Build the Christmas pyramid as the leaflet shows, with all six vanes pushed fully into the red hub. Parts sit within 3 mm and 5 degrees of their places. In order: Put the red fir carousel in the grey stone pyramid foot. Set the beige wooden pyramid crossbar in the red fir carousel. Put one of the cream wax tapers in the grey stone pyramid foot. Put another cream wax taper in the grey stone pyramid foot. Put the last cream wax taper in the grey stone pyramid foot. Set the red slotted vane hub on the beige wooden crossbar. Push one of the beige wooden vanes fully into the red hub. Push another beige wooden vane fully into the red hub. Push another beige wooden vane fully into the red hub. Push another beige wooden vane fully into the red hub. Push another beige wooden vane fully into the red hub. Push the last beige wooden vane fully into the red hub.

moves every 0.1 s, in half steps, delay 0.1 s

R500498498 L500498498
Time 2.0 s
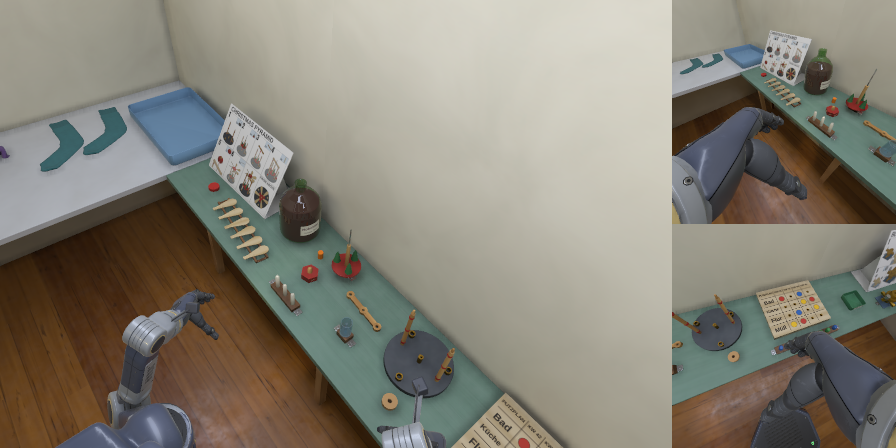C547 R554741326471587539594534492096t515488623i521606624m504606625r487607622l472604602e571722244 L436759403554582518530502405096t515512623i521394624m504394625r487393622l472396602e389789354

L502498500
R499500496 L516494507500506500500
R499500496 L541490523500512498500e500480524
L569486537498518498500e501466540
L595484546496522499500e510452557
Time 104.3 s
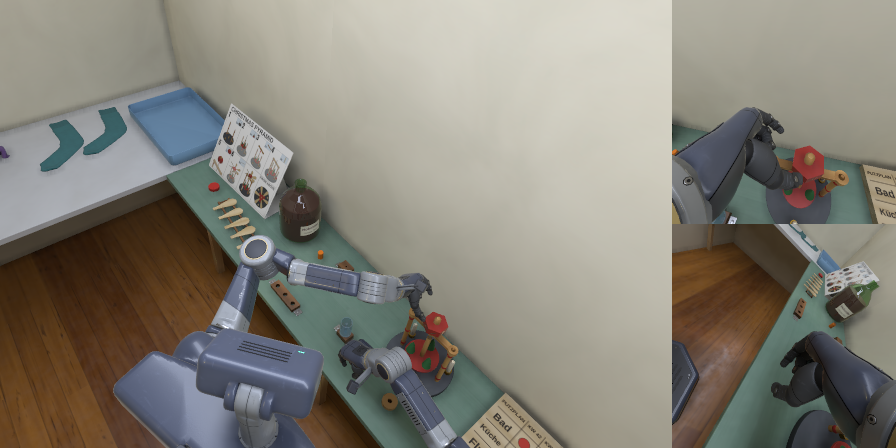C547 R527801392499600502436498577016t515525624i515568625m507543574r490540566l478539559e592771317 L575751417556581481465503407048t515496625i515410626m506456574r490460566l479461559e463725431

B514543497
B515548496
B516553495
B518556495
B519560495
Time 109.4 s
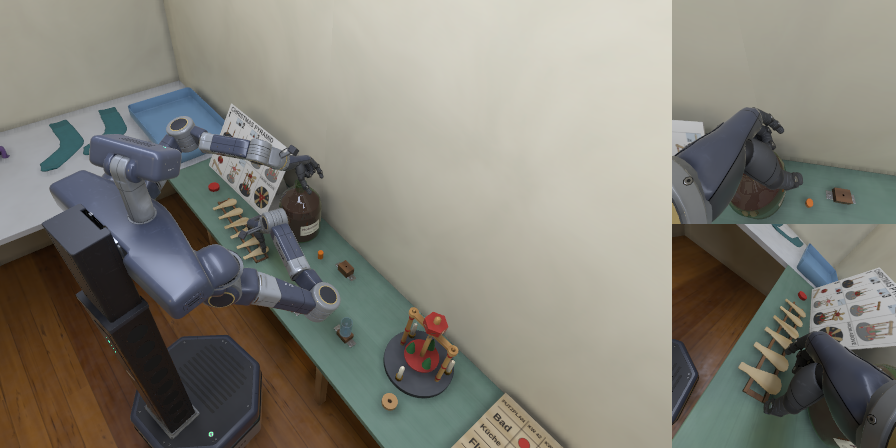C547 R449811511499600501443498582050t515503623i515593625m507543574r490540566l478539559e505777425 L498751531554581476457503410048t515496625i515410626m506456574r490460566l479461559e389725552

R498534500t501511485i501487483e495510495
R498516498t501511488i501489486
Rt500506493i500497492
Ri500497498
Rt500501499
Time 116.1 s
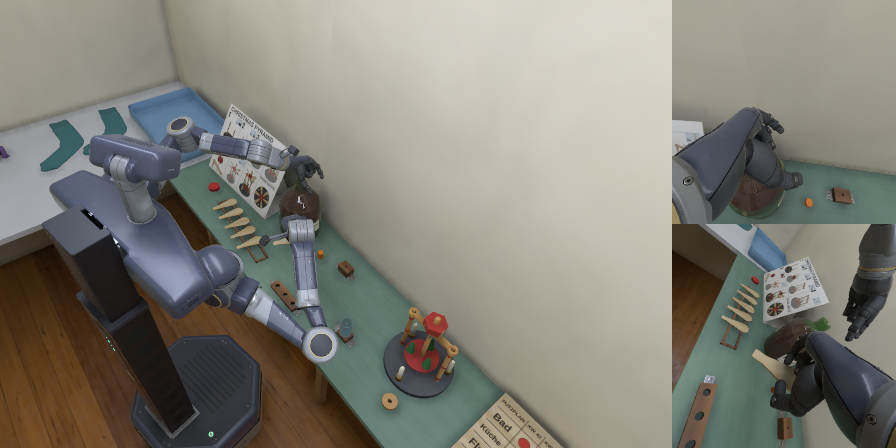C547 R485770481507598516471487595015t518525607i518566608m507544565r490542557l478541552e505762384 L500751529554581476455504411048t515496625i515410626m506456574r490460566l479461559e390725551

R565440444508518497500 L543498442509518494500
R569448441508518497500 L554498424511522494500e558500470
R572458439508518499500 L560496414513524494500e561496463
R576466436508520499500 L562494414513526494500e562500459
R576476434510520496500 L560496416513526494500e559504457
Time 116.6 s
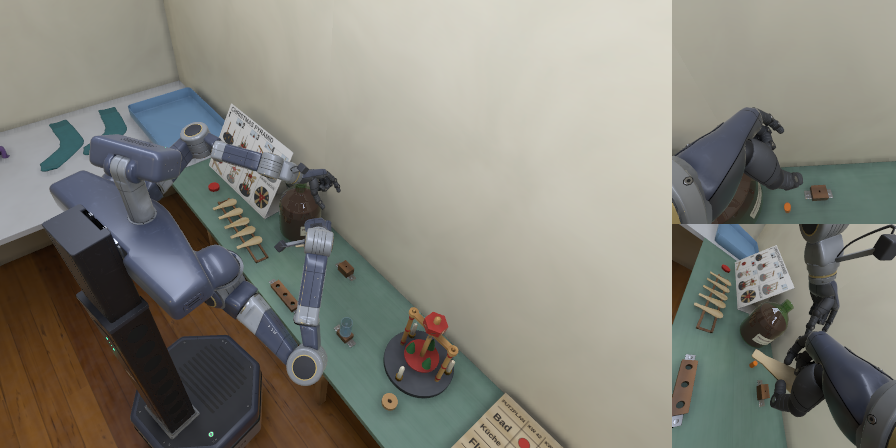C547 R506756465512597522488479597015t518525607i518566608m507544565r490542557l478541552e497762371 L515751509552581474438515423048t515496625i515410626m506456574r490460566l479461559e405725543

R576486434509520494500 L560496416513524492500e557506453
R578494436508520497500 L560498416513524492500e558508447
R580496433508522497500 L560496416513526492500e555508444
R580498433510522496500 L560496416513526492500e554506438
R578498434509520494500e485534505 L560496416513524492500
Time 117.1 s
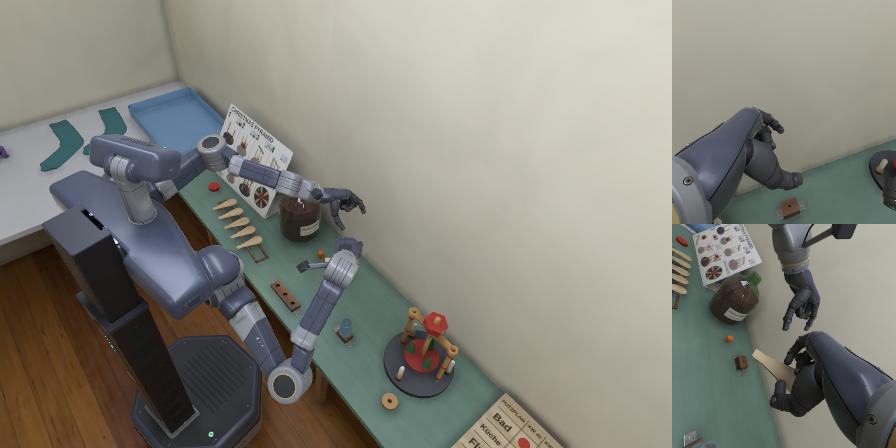C547 R528755447520594528506471595015t518525607i518566608m507544565r490542557l478541552e488768364 L533750485551581471423528443048t515496625i515410626m506456574r490460566l479461559e420726528

R576498434509520494500e492534514 L560496414513524492500
R576498436510522496500e499530518 L560496416513526494500
R578498434508522497500e500518514 L559496421513526494500
R578500434508520497500e501506506 L554496426511522492500
R578498434510520496500e500498498 L539498444509516492500
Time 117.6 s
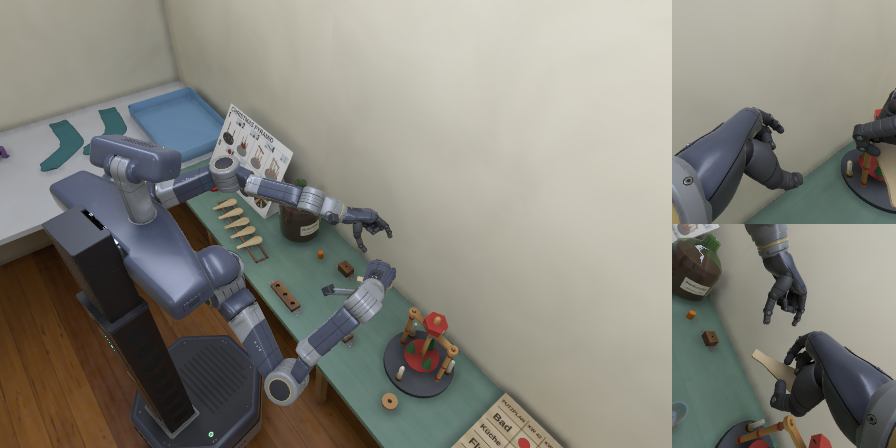C547 R551755428529591531523462589015t518525607i518566608m507544565r490542557l478541552e487775368 L550749463548582469414538466048t515496625i515410626m506456574r490460566l479461559e432729505

R578498434509522494500e502494498 L522498466505510495500
R576496436509522494500e506490499 L508498486502504498500
R576498436510522496500e510486500
R578498436510522496500e514484502
R578498436509522494500e517480503 L496498501
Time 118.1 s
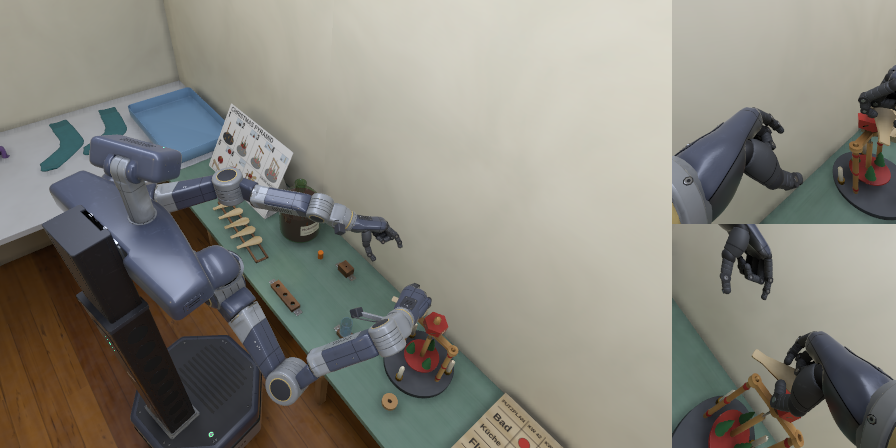C547 R574755410538587533539453579015t518525607i518566608m507544565r490542557l478541552e489771367 L553750458548582469413540471048t515496625i515410626m506456574r490460566l479461559e434730498

R578498434509522494500e519476505
R578496434509522494500e524472508
R578496436509522494500e530466509
R578498436507522495500
R574506438508520497500
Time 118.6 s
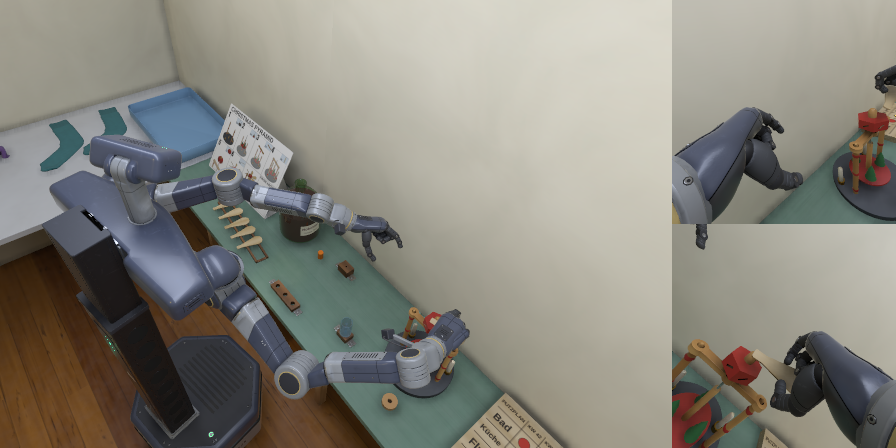C547 R597755391547582532552445565015t518525607i518566608m507544565r490542557l478541552e495763369 L554749458548582469413541471048t515496625i515410626m506456574r490460566l479461559e434730498

R564520448508518497500
R532538476505512495500
R499550506
R481540522500502498500
R479520522
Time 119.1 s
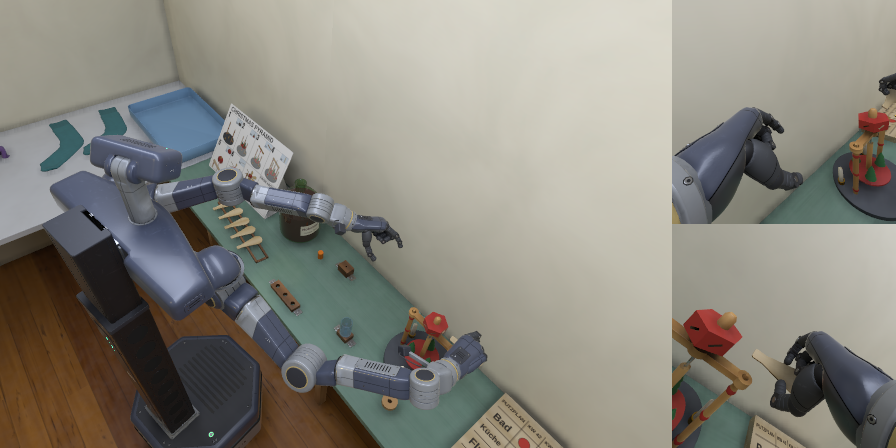C547 R604765387552580531556441558015t518525607i518566608m507544565r490542557l478541552e496766372 L554749458548582469413540471048t515496625i515410626m506456574r490460566l479461559e434730498

R484504515
hold
hold
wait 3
R496496501
R494496501 L494496499
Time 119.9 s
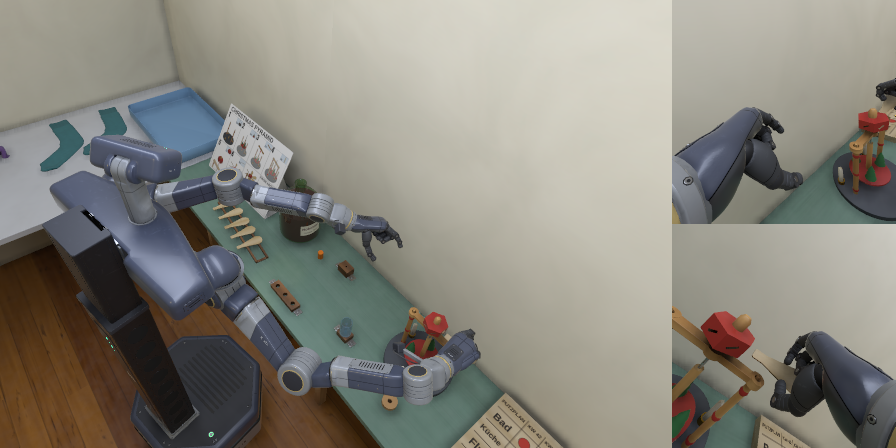C547 R603766389552580531556441558015t518525607i518566608m507544565r490542557l478541552e495769372 L554749458548582469413540471048t515496625i515410626m506456574r490460566l479461559e434730498

hold
hold
hold
R498500500502504500500
R496504503502508500500e491510495
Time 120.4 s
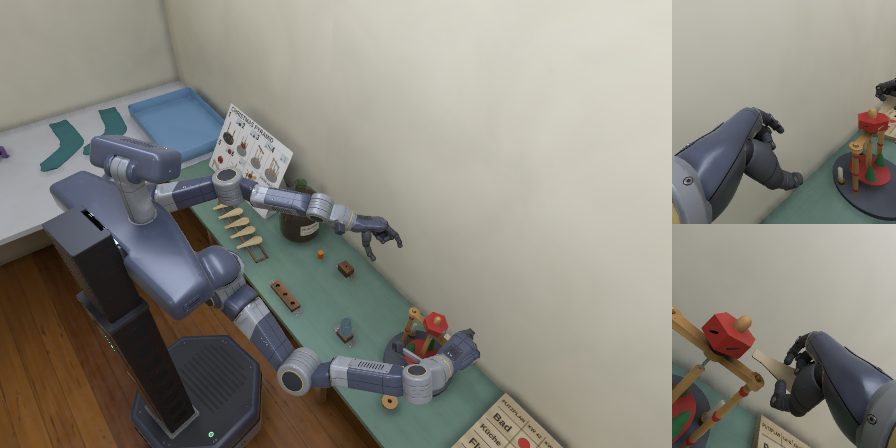C547 R603766389552580530557441557015t518525607i518566608m507544565r490542557l478541552e494770372 L553749458548582469413540471048t515496625i515410626m506456574r490460566l479461559e434730498

R493504507
R490500510
R488498512
R488498512
R488498510
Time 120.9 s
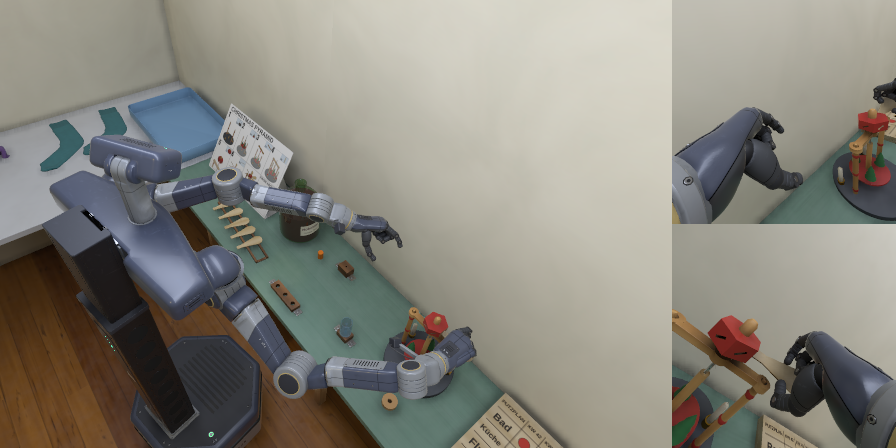C547 R601767391553580529558441556015t518525607i518566608m507544565r490542557l478541552e492773372 L553749458548582469413540471048t515496625i515410626m506456574r490460566l479461559e434730498

R488500510
R488500512
R488498512
hold
hold
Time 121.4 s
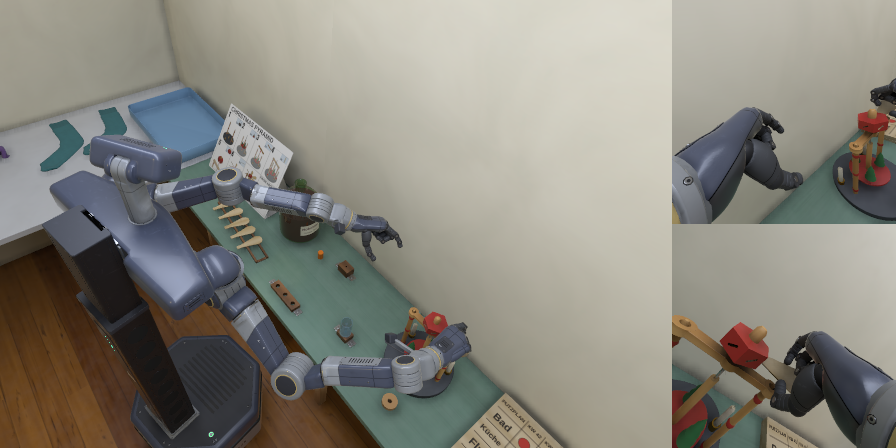C547 R599767394553580529558441556015t518525607i518566608m507544565r490542557l478541552e490775372 L553749458548582469413540471048t515496625i515410626m506456574r490460566l479461559e434730498

hold
Rt499501499i500497499 L480496514502496500500
Rt499500500i500499500 L465492531504492501500
Rt500498500i500502500 L446486552504488501500
Rt500497500i500503500 L432482565504486501500
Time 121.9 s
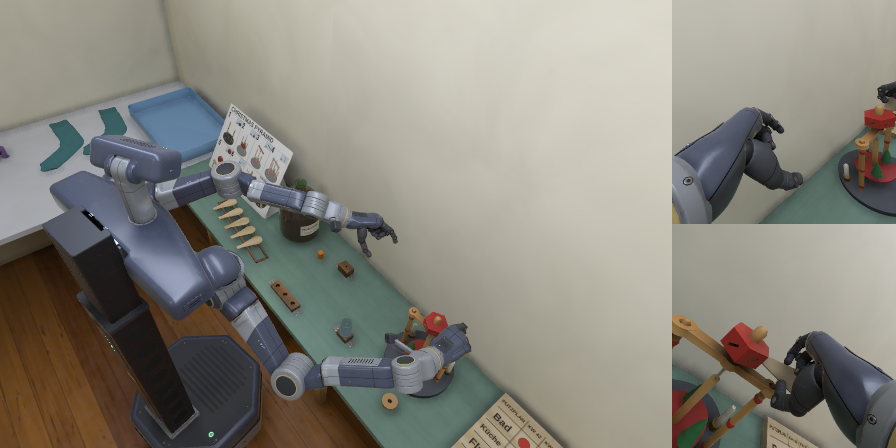C547 R599767394553580529558441556016t517525607i518567609m507544565r490542557l478541552e490775372 L547748464550583474415541467048t515496625i515410626m506456574r490460566l479461559e430727509

Rt500495501i500505500 L425482570507484503500e461468576
R494494499t499494500i499508500m500500502r500500502l500500502 L425482570507482505500e457468566
R486482492i499506499m500499505 L427484570507482505500e455470559
R478466490t499498499m500500506r500498506l501498505 L427484570507484503500e453470555
R475440496500498500500m500500506r500499505 L427482570507484503500e450468549
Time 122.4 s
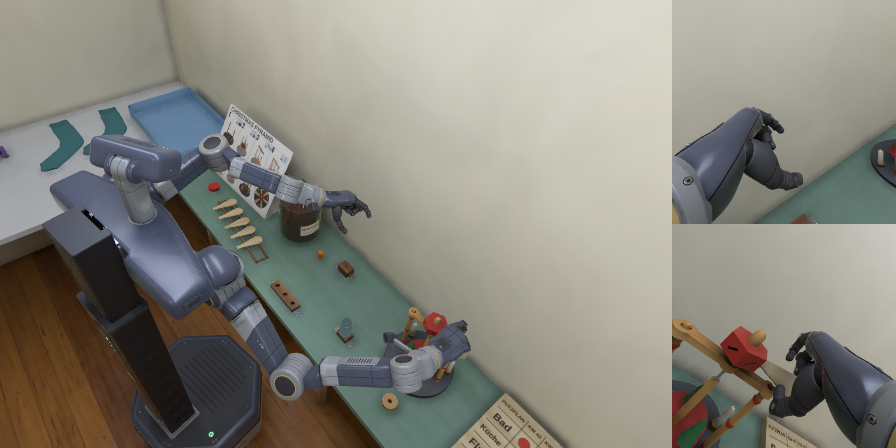C547 R597764393553580529558441556027t516518607i517575608m507544569r490541560l478540555e489775370 L528744485551585487420541456048t515496625i515410626m506456574r490460566l479461559e417719528

R469426509498496500500m500500505r500500504l501499504 L425482570507482503500e447472546
R449448533494490501500t500501500r500500502 L425484570507482505500e451492545
R427480558492482503500r500500502l500500502 L427482572507484505500e455504542
R419496569490478504500 L429482571507484505500e452500539
R417498569490478504500 L429484569507482503500e452508539
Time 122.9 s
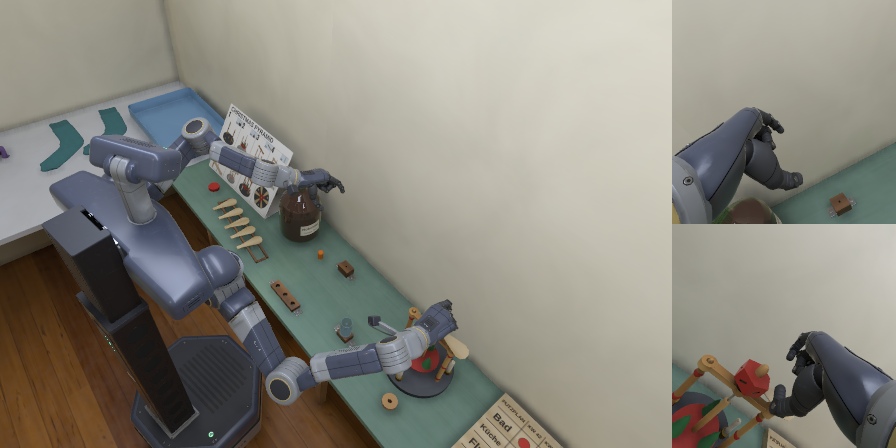C547 R581753404548582531552445565026t516519607i517575608m507544574r490541565l479539559e487774367 L508739505550587501427542446048t515496625i515410626m506456574r490460566l479461559e403716541

R415498570490478504500e491520506 L427482570507482503500e449508535
R415498570491478506500r500499501e499524516 L427482572507482505500e444496530
R417498569491478506500e500518514 L427482572507482505500e446504530
R417500571490478504500e499510508 L427482570507482503500e448516529
R415500572489478504500e501504506 L429484569507482503500e444508526
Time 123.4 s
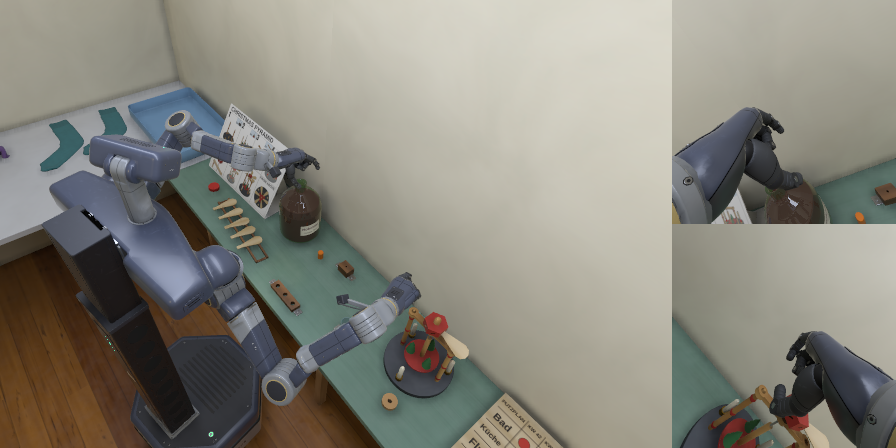C547 R559753423539587531539454579026t516519607i517575608m507544574r490540566l479539560e485779369 L488735525547587515436545437048t515496625i515410626m506456574r490460566l479461559e388718550

R415498570489478506500e505500505 L429484571507482503500e436496519
R417498569491478506500e509496506 L427484572507482503500e434492516
R417498569490478504500e514494508 L427484570507484505500e440510517
R417498569490478504500e518490511 L429484569507484503500e448526517
R417498569491478506500e522488512 L429484571507482503500e445518512
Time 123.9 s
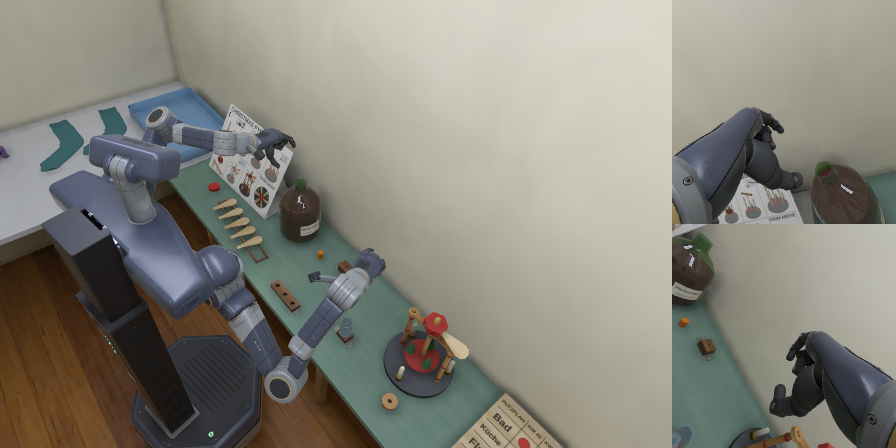C547 R535753443529591529524464590026t516519607i517575608m507544574r490540566l479539560e487778371 L469731545541587527446547430048t515496625i515410626m506456574r490460566l479461559e370720555

R417498569491478506500e527482516 L429484571507482503500e447520509
R417498569490478504500e532478519 L429484569507482503500e451530509
R417496569490478504500e537474524 L429484571507482503500e448522503
R417498569490478504500e542470531 L429484571507482503500e447518501
R417500569490480504500e543468537 L429484571507482503500e449520497
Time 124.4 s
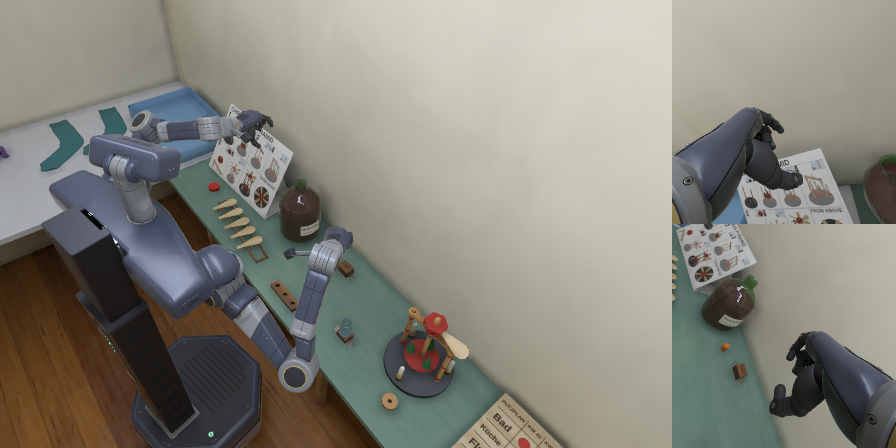C547 R513753462520595525505473596026t516519607i517575608m507544574r490540566l479539560e497771377 L450726565533586539457550425048t515496625i515410626m506456574r490460566l479461559e355726557

R417502569490480504500e544466545 L429484571507482503500e446514493
R417508569493478505500e542470554 L429482571507482503500e452516494
R419516569493478505500e539476558 L429484569507482503500
R422526566490480504500 L431484569507482503500
R422536564490480504500 L431484569509482503500
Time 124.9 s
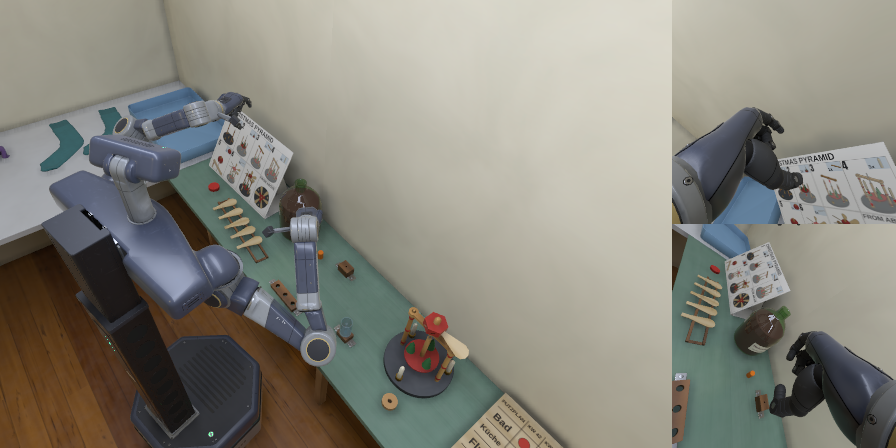C547 R490757481512597519487483598026t516519607i517575608m507544574r490540566l479539560e508763392 L430722586523584548469554422048t515496625i515410626m506456574r490460566l479461559e341730555

R426546562492482503500 L433486567507482503500
R429552559494482503500e511506565 L438486562506484501500e462502490
R432558554494482503500 L453488545506488501500
R436566552494484503500 L472492525
R440570551494484503500 L488496510502496500500
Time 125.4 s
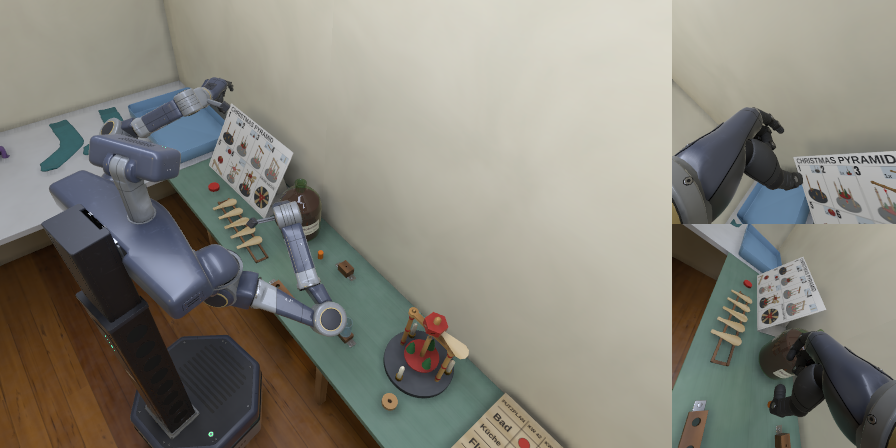C547 R470773498506599513471490595026t516519607i517575608m507544574r490540566l479539560e511766411 L416719601516582555477557421048t515496625i515410626m506456574r490460566l479461559e333731553

R442572551494484503500
R442572551494486503500e488524557 L499498496500500500500
R440572551494486503500e486520557 L499498496
R440572551494484503500
R442572551494484503500
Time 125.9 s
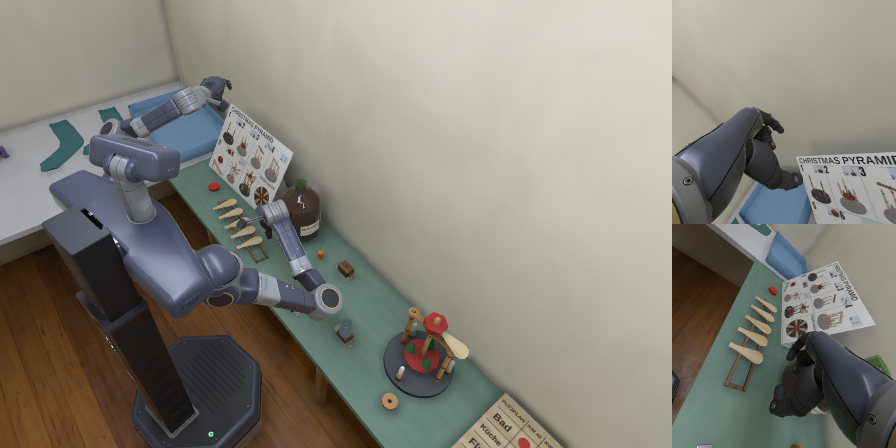C547 R453793512502600506457495590026t516519607i517575608m507544574r490540566l479539560e507772427 L415719601516582555478557421048t515496625i515410626m506456574r490460566l479461559e333731553

R442572551494486503500
R445572548494486503500
R461570533496490501500
R479564518498494500500e482520513
R491550508
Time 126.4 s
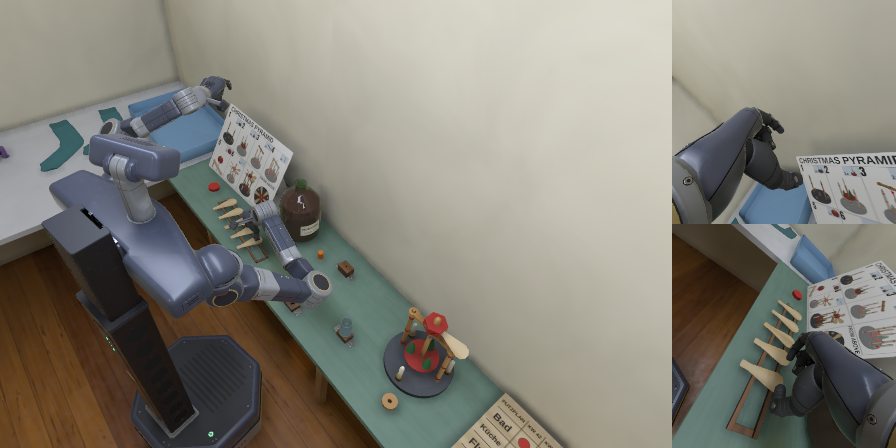C547 R441812523500600501447500585026t516519607i517575608m507544574r490540566l479539560e500778439 L415719601516582555478557421048t515496625i515410626m506456574r490460566l479461559e333731553

R498536502
R502518500
R502504498
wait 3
R502500498
R503500495 L503498495
